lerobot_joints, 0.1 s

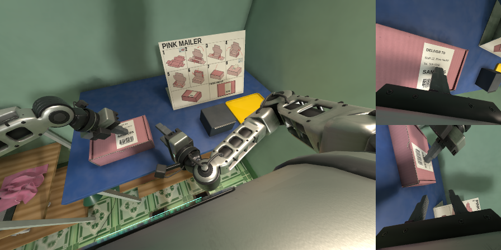R joints 53 31 -114 133 -38 -87 10, 349 -13 905, 89 38 -25, 26 2 97, 50. L joints 65 52 -82 110 77 -58 61, 432 126 861, 16 -41 -90, 4 -90 43, 0. Torso joints 412. Base. Head -19 55. Camera 107 -24 1274, 54 -19 -82, -33 -95 0
{"right_j1.pos": 53.3, "right_j2.pos": 31.5, "right_j3.pos": -113.8, "right_j4.pos": 132.9, "right_j5.pos": -38.1, "right_j6.pos": -86.8, "right_j7.pos": 9.8, "right_grip.pos": 46, "left_j1.pos": 64.9, "left_j2.pos": 51.9, "left_j3.pos": -82.1, "left_j4.pos": 110.0, "left_j5.pos": 77.0, "left_j6.pos": -58.2, "left_j7.pos": 60.8, "left_grip.pos": 0, "t1.pos": 411.7, "forward.pos": 0.0, "left.pos": 0.0, "turn_left.pos": 0.0, "pan.pos": -19.1, "tilt.pos": 55.0}

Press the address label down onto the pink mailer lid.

{"right_j1.pos": 53.3, "right_j2.pos": 31.3, "right_j3.pos": -113.7, "right_j4.pos": 132.9, "right_j5.pos": -38.1, "right_j6.pos": -87.0, "right_j7.pos": 9.7, "right_grip.pos": 46, "left_j1.pos": 65.5, "left_j2.pos": 52.5, "left_j3.pos": -81.7, "left_j4.pos": 111.5, "left_j5.pos": 77.3, "left_j6.pos": -59.3, "left_j7.pos": 61.7, "left_grip.pos": 0, "t1.pos": 411.2, "forward.pos": 0.0, "left.pos": 0.0, "turn_left.pos": 0.0, "pan.pos": -19.0, "tilt.pos": 54.9}
